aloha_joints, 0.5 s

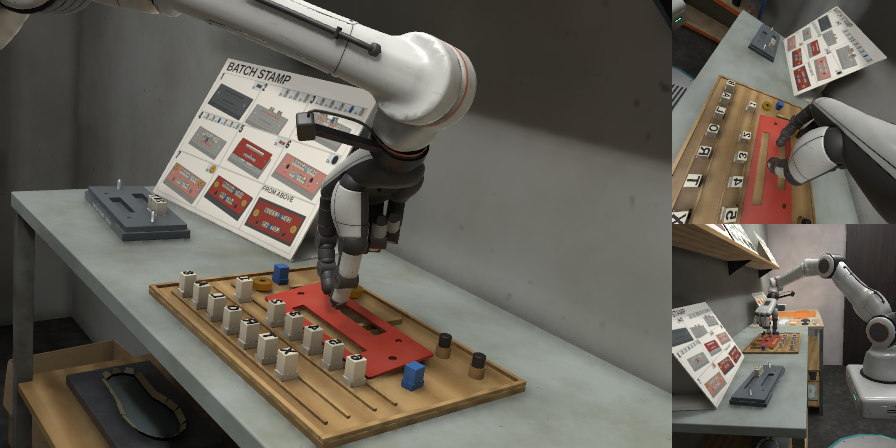R joints 44 41 64 -4 109 -153, 562 -347 64, -2 -5 -100, 36 93 -5, 9, tips 29 44 177, 30 90 178, 7 58 91, -14 54 83, -30 53 77. Torso joints 365. Base. Camera 15 -1037 388, 58 76 -27, 81 -58 12
[0.774, 0.707, 1.121, -0.072, 1.909, -2.664, 0.07, 0.029, 0.044, 0.177, 0.030, 0.090, 0.178, 0.007, 0.058, 0.091, -0.014, 0.054, 0.083, -0.030, 0.053, 0.077, 0.365, 0.000, 0.000, 0.000]

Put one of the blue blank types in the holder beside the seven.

[0.735, 0.666, 1.155, -0.089, 1.929, -2.686, 0.06, 0.029, 0.044, 0.177, 0.030, 0.090, 0.178, 0.007, 0.058, 0.091, -0.014, 0.054, 0.083, -0.029, 0.053, 0.078, 0.365, 0.000, 0.000, 0.000]
